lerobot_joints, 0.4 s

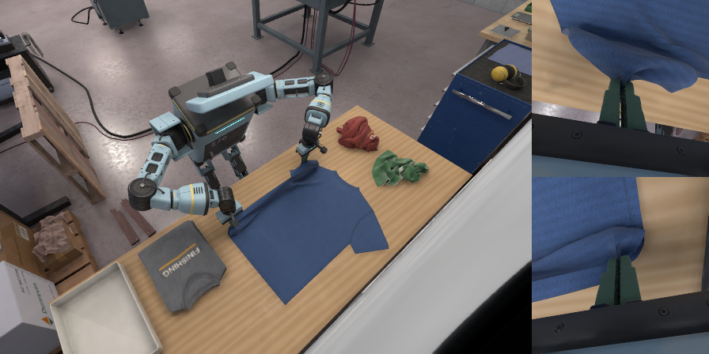R joints 129 48 -117 115 -91 71 -114, 454 -234 75, 2 -1 -100, -1 -100 1, 3. L joints 129 53 -103 116 100 -87 61, 432 248 152, -10 1 -100, 0 -100 -1, 4. Torso joints 413. Base. Camera 1030 -462 1207, -48 36 -80, 64 77 -3
{"right_j1.pos": 128.8, "right_j2.pos": 48.2, "right_j3.pos": -117.0, "right_j4.pos": 115.3, "right_j5.pos": -90.9, "right_j6.pos": 70.6, "right_j7.pos": -114.0, "right_grip.pos": 3, "left_j1.pos": 129.1, "left_j2.pos": 53.2, "left_j3.pos": -103.4, "left_j4.pos": 115.9, "left_j5.pos": 100.5, "left_j6.pos": -87.0, "left_j7.pos": 61.1, "left_grip.pos": 4, "t1.pos": 412.7, "forward.pos": 0.0, "left.pos": 0.0, "turn_left.pos": 0.0}

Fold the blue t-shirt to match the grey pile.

{"right_j1.pos": 126.4, "right_j2.pos": 42.5, "right_j3.pos": -114.6, "right_j4.pos": 100.7, "right_j5.pos": -78.9, "right_j6.pos": 76.3, "right_j7.pos": -125.4, "right_grip.pos": 0, "left_j1.pos": 126.9, "left_j2.pos": 45.1, "left_j3.pos": -102.2, "left_j4.pos": 97.6, "left_j5.pos": 101.8, "left_j6.pos": -89.1, "left_j7.pos": 51.0, "left_grip.pos": 0, "t1.pos": 412.3, "forward.pos": 0.0, "left.pos": 0.3, "turn_left.pos": 0.0}
